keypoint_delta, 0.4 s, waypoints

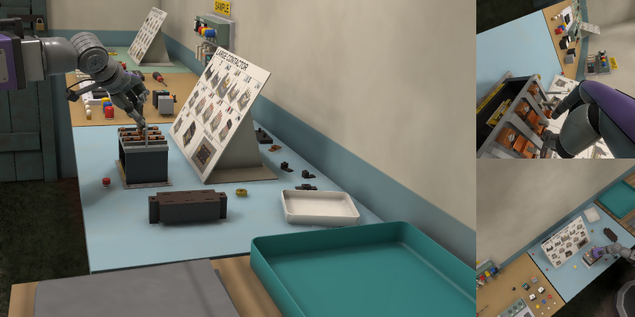R -212 343 1207, 58 81 11, -18 0 98, 6, tips 15 30 122, 16 66 123, 6 36 87, -9 31 78, -18 32 70. Base. Camera 479, 2 34 94, 100 -5 0

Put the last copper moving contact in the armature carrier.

R500457500499499505500499496t500500500i500500500m500500500r500500499l500500501 B500500500
